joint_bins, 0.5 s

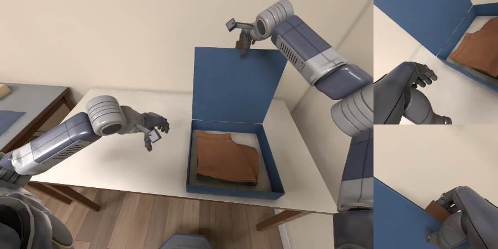R joints 20 99 -76 47 57 -54 33, 786 -164 1258, 37 0 -93, 93 0 37, 34, tips 15 22 124, 21 71 125, 4 72 125, -12 72 122, -28 74 109. L joints 57 70 -77 124 58 -81 35, 428 140 1082, 0 0 -100, -91 42 0, 76, tips 15 -1 125, 21 -93 125, 4 -92 125, -12 -93 121, -27 -93 108. Torso joints 663. Base. Head 5 48. Camera 113 8 1522, 66 6 -75, 9 -100 0

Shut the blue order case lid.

129 128 128 129 128 128 129 90 128 128 128 128 128 128 128 128 128 128 128 128 128 128 128 128 128 128 129 128 128 128 203 128 128 128 128 128 128 128 128 128 128 128 128 128 128 128 128 123 128 128 128 128
